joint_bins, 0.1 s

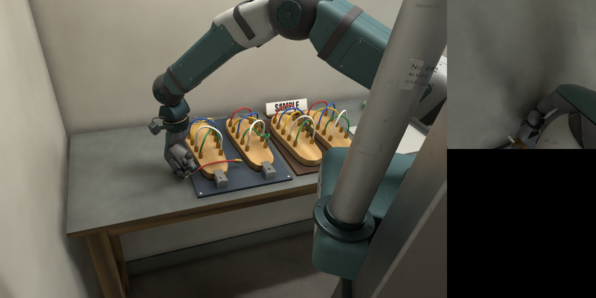R joints -75 61 76 55 12, 168 499 16, -31 -68 -66, 32 58 -75, 2, tips 18 33 107, 19 54 108, 6 45 62. Torso joints 683. Base. Camera -437 279 612, 77 18 -61, 27 -96 6

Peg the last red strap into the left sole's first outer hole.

128 128 128 128 128 1 129 127 128 127 130 130 128 128 128 128 128 128 128
